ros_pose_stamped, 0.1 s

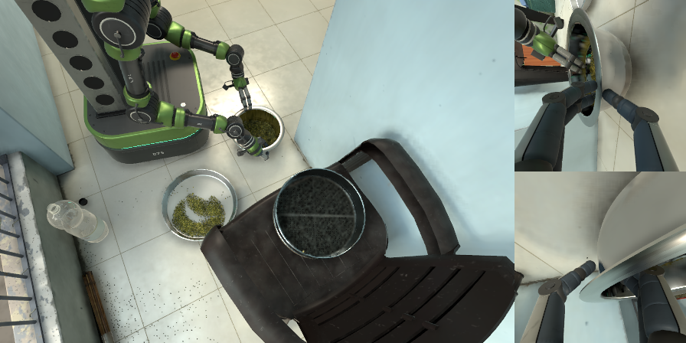R 469 -312 72, 54 19 -82, -19 98 10, 15, tips 0 -15 145, 12 17 146, -12 18 146. L 429 -92 108, 11 -87 -49, -5 48 -87, 9, tips 0 12 146, 12 -12 147, -12 -15 146. Camera 230 -930 1290, 13 39 -91, 97 -23 4
right_pose: {position: {x: 0.4687, y: -0.3115, z: 0.0719}, orientation: {x: -0.078, y: 0.952, z: 0.074, w: 0.287}}
right_gripper: {position: 0.0154}
right_thumb: {thumb_x: 0.0000, thumb_y: -0.0151, thumb_z: 0.1454}
right_index: {index_x: 0.0115, index_y: 0.0170, index_z: 0.1463}
right_middle: {middle_x: -0.0115, middle_y: 0.0177, middle_z: 0.1463}
left_pose: {position: {x: 0.4294, y: -0.0919, z: 0.1082}, orientation: {x: -0.050, y: 0.860, z: -0.506, w: 0.033}}
left_gripper: {position: 0.0085}
left_thumb: {thumb_x: 0.0000, thumb_y: 0.0118, thumb_z: 0.1456}
left_index: {index_x: 0.0115, index_y: -0.0123, index_z: 0.1473}
left_middle: {middle_x: -0.0115, middle_y: -0.0153, middle_z: 0.1463}

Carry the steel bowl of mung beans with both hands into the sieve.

right_pose: {position: {x: 0.4686, y: -0.3115, z: 0.0718}, orientation: {x: -0.078, y: 0.952, z: 0.074, w: 0.287}}
right_gripper: {position: 0.0076}
right_thumb: {thumb_x: 0.0000, thumb_y: -0.0101, thumb_z: 0.1454}
right_index: {index_x: 0.0115, index_y: 0.0130, index_z: 0.1463}
right_middle: {middle_x: -0.0115, middle_y: 0.0137, middle_z: 0.1463}
left_pose: {position: {x: 0.4294, y: -0.0917, z: 0.1079}, orientation: {x: -0.050, y: 0.860, z: -0.506, w: 0.033}}
left_gripper: {position: 0.0023}
left_thumb: {thumb_x: 0.0000, thumb_y: 0.0068, thumb_z: 0.1456}
left_index: {index_x: 0.0115, index_y: -0.0120, index_z: 0.1470}
left_middle: {middle_x: -0.0115, middle_y: -0.0113, middle_z: 0.1463}
